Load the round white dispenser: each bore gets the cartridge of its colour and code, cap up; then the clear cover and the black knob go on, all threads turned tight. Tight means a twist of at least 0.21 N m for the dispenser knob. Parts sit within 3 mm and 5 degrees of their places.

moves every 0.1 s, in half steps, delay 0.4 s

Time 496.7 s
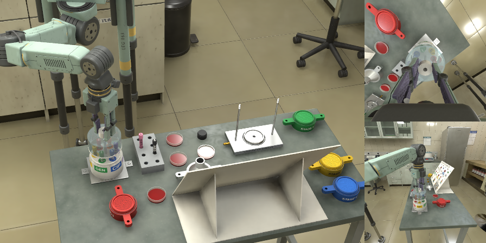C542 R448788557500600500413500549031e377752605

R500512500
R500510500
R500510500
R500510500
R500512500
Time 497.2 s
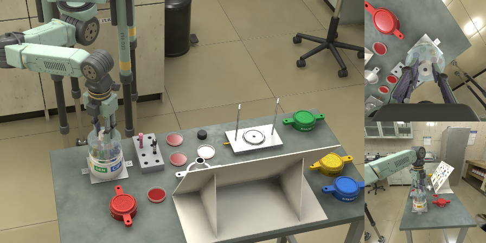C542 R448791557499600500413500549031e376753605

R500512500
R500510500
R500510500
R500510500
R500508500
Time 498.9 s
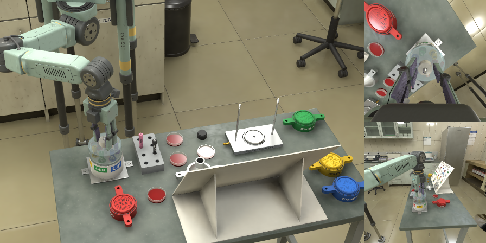C542 R448797557500600500413500549042e374757605

R509446505500496500506
R523438513500490500500
R544448521500484500500
R567468532500480500500
R584490542500480500500
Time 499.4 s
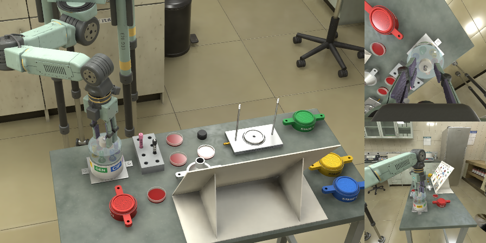C542 R448792557500600500413500549042e375755605

R591508547500480500500
R591520547500478500500
R591530545502478500500
R591536545502478500494
R589538545500478500500
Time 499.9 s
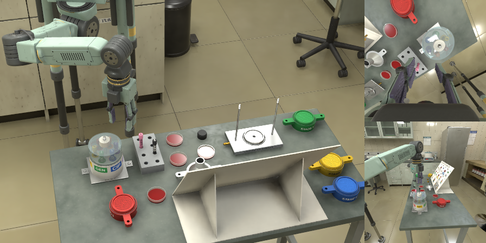C542 R464784565500600500406500535048e385749603

R589538545500478498500
R591538545500478498500
R591538545500478498500
R589538545500478500500
R589540545500478500506
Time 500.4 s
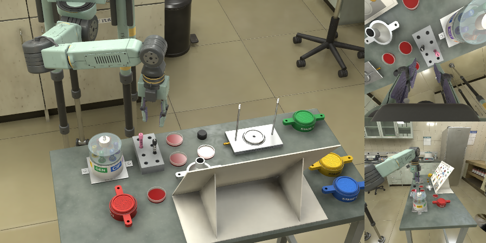C542 R487792576499600500401499516042e401752598

R589544545500478498500
R580548540498478498500
R570558534498478498500
R551560526500482498500
R527552513500490500500
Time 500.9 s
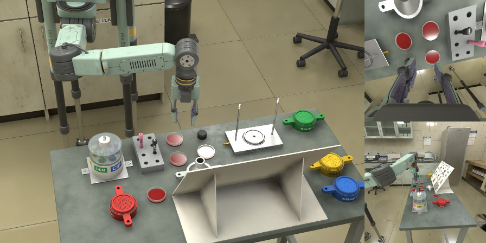C542 R510802588499600501400499496046e420756595

R509534505500496500500
hold
R500502500
hold
hold
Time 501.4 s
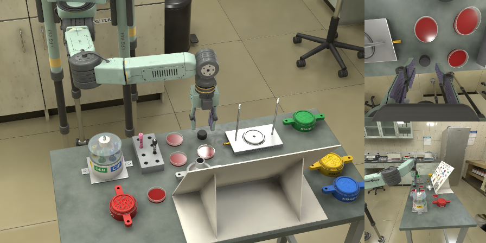C542 R524816594499600500402499482048e434763595

R498514498
R498528496
R498532496
R500526498500500500478
R500518500
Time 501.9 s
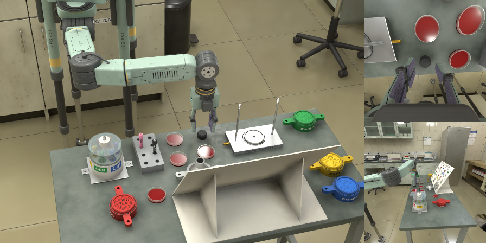C542 R524817594500600500402500482048e434764595

R500512500
R500506500
hold
hold
R500476500
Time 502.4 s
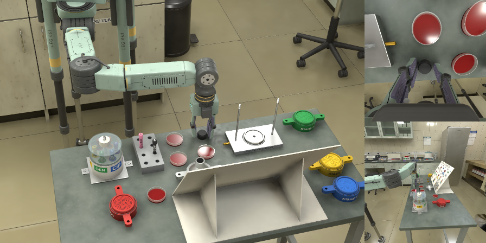C542 R524823594499600500402500482037e434767595

R496448500500498500495
R483418492500494498500
R464410482500492500500
R441414469500492500500
R424428463500492500500
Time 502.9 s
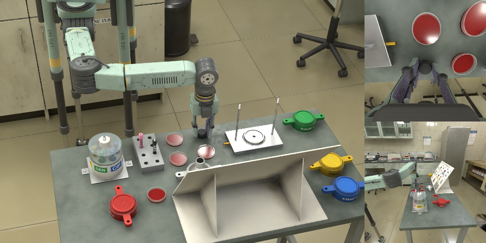C542 R524820594500600500402500481030e434766595

R411446455500490500500
R405458455500490502500
R401466450500492502500
R401472452500492502500
R399476450500490500500e418488513
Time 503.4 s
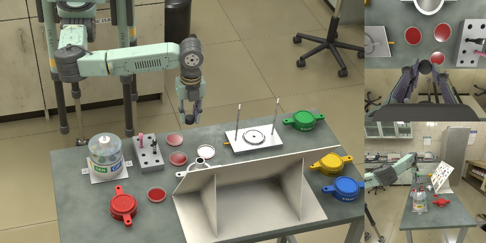C542 R510800587501600500403501475030e424757595

R397480450500490500500e417478521
R395480450500492502500e423482523
R395482450500492502500e429494522
R395482450500490502500
R399482450500490500500
